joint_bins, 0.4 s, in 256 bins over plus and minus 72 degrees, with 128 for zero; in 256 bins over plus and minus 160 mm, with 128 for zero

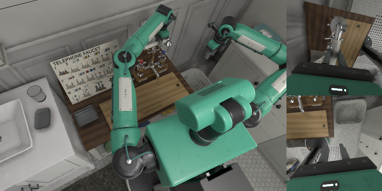R joints 108 76 -95 118 -81 98 30, 469 -400 359, 0 0 -100, 23 -97 0, 36. L joints 97 -14 -93 41 -82 92 -27, 678 -166 327, 0 0 -100, -99 -13 0, 23. Torso joints 737. Base. Camera -6 270 1141, 41 -23 -88, -38 -92 7

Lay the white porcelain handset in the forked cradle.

128 128 128 128 128 128 128 83 124 125 126 118 126 126 118 0 128 128 128 128
